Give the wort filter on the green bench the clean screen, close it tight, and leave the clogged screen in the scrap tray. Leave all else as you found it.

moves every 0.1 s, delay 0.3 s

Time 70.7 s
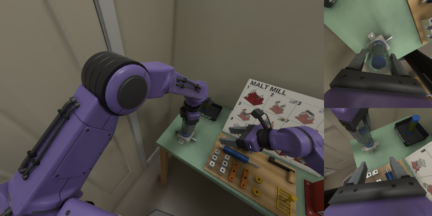C546 R567620324453570553575500566066e633582221 L532634346500600500515500401068e481535296

hold
L500500501500505500495
L500500501500524500500
L500500501500545500500e486503513
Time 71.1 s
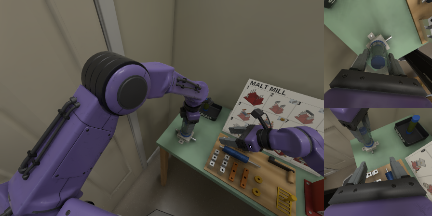C546 R567620324453570553575500566066e633582221 L532634346500600500514500401056e481535296

L499500501500560500500
L499500501500564500500
L499500501499565500500
L500500501499565500500e481509519
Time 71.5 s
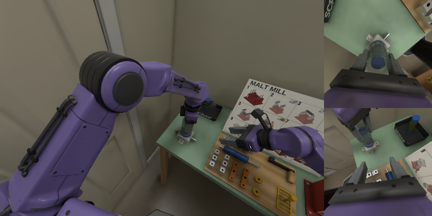C546 R567620324453570553575500566066e633582221 L532634346500600500481500402056e479535298

L500501501499565500500
L500501501499565500500
L500501500499565500500e481514517
L500501500499565501500
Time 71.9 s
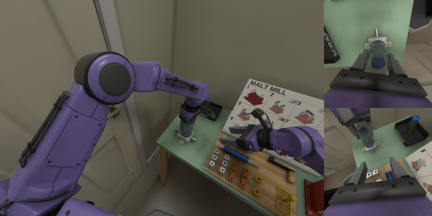C546 R567620324453570553575500566066e633582221 L532634346500600500412500452056e471538305

L500501500499565501500
L499501500499565501500e484518516
L499501500499565501500
L499501500499565501500
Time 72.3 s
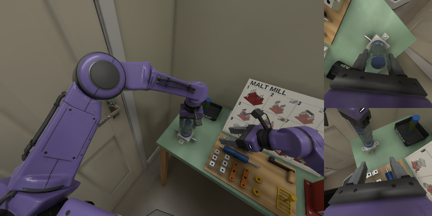C546 R567620324453570553575500566066e634582221 L532634346501600501404500528056e465542310

L499501500499565501500e489519512
L500501500500565501500
L500501500500565501500e490520510
L500501500500565501500
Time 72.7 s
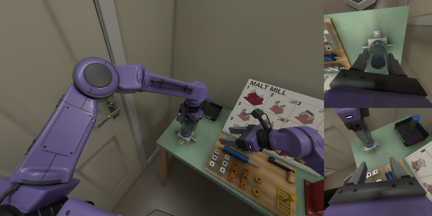C546 R567620324453570553575500566066e633582221 L532635346501600500452500588056e460548315

L500501500500565501500e492522509
L500501500500565501500
L500501501500565501500
L500501500500565501500e495520506
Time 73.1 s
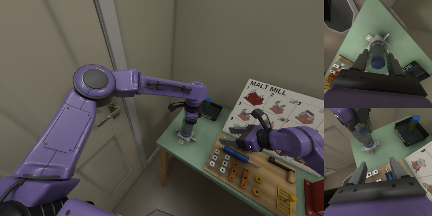C546 R567620324453570553575500566066e634582221 L532634346501600500518500598056e457553318

L500501500500565500500
L500501500500565500500
L500501500500566500500e496518504
L500501500500566500500
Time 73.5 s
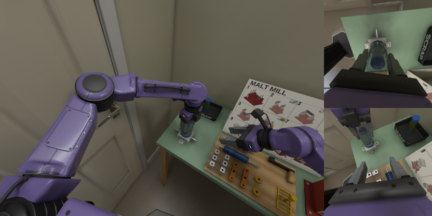C546 R567620324453570553575500566066e634582221 L532635346500600500583500556056e454560320

L500501500500565501500e497520503
L500501500500565501500
L500501500500565501500
L500501500500564501500e498517501
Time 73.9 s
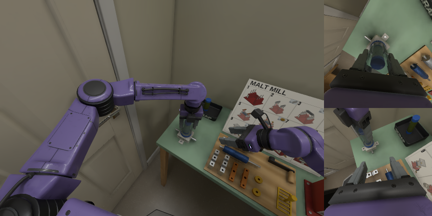C546 R567620324453570553575500566066e633582221 L532635346500600500596500471056e452568322

L500501500500557501500
L500501500500549501500
L500501500500539501500
L500501500500530501500e501509501
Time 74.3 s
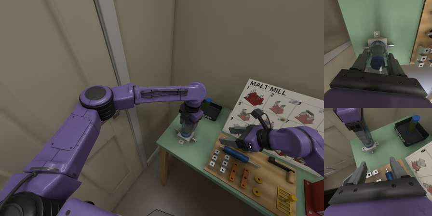C546 R567620324453570553575500566066e633582221 L532635346501600500550500413056e451574323

L500501500500519501500
hold
hold
hold
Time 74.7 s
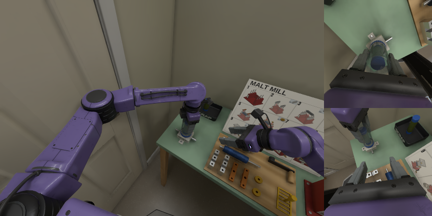C546 R567620324453570553575500566066e634582221 L532635346500600500516500401056e451577323

L500501500500504500538
hold
hold
hold
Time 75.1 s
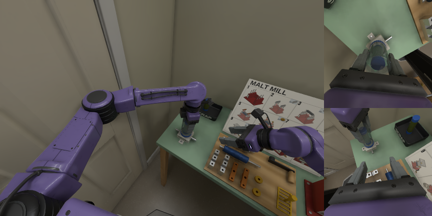C546 R567620324453570553575500566066e634582221 L532635346500600500513500401058e451577323

L500496500
L500484500
L500469500
L500454500e502475499
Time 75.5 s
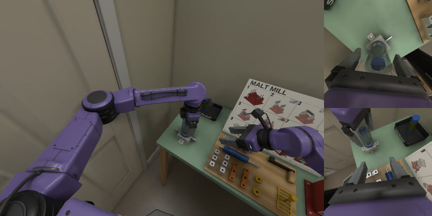C546 R567620324453570553575500566066e633582221 L532635346500600500511500401094e451577322

L500445500e503473498
L500445500
L500450500
L500459500
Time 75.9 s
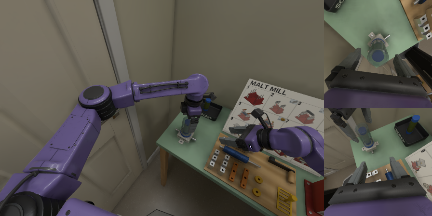C546 R567620324453570553575500566066e633582221 L532624346500600500511500401094e451572322

L500467500
L500480500
L500491500
hold
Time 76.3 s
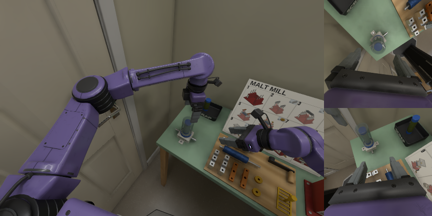C546 R567620324453570553575500566066e633582221 L532606346500600500511500401094e452562321

hold
hold
hold
hold
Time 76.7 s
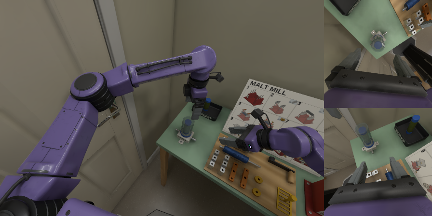C546 R567620324453570553575500566066e633582221 L532604346500600500511500401094e453560320

hold
hold
hold
hold
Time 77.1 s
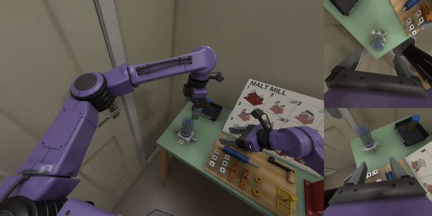C546 R567620324453570553575500566066e633582221 L532604346500600500511500401094e453560320

hold
hold
hold
hold
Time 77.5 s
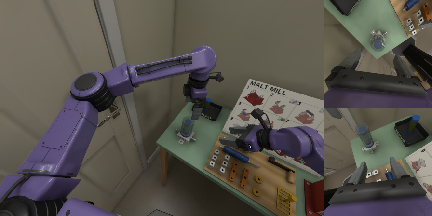C546 R567620324453570553575500566066e633582221 L532604346500600500511500401094e453560320

done
